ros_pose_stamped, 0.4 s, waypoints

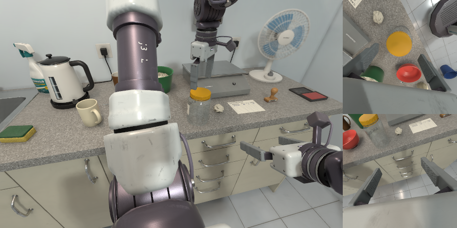R 388 322 116, 9 85 -53, 100 -9 3, 104. L 307 597 196, 3 6 -100, -76 -65 -6, 104. Camera 75 89 432, 18 79 -58, 97 -23 0
right_pose: {position: {x: 0.3882, y: 0.3222, z: 0.1163}, orientation: {x: -0.640, y: -0.595, z: -0.368, w: 0.320}}
right_gripper: {position: 0.1040}
left_pose: {position: {x: 0.3069, y: 0.5973, z: 0.1955}, orientation: {x: -0.908, y: 0.418, z: -0.004, w: 0.033}}
left_gripper: {position: 0.1040}

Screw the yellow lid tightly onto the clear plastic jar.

right_pose: {position: {x: 0.3877, y: 0.3227, z: 0.1165}, orientation: {x: -0.639, y: -0.595, z: -0.368, w: 0.319}}
left_pose: {position: {x: 0.2963, y: 0.5805, z: 0.2159}, orientation: {x: -0.934, y: 0.330, z: -0.029, w: 0.135}}
